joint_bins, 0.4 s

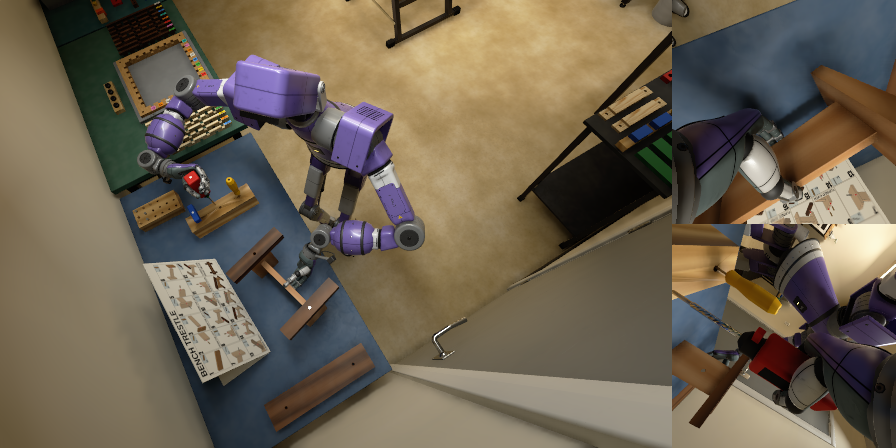R joints 26 72 -13 96 -19 87 -7, 383 -248 1068, 50 86 -1, -86 50 0, 7, tips 16 32 123, 21 59 125, 4 50 122, -12 55 121. L joints 55 53 -73 122 -5 -56 -108, 494 135 889, 97 -26 0, 0 0 100, 63, tips 15 -7 125, 21 -85 126, 4 -85 125, -13 -85 122. Torso joints 461. Base. Camera 587 465 2111, -29 -23 -93, -49 87 -6

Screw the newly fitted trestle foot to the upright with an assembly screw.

101 161 158 108 166 107 125 0 128 128 128 128 128 128 128 128 128 128 128 128 128 128 128 128 128 128 128 129 128 128 128 128 128 128 128 128 128 128 128 128 128 128 128 128
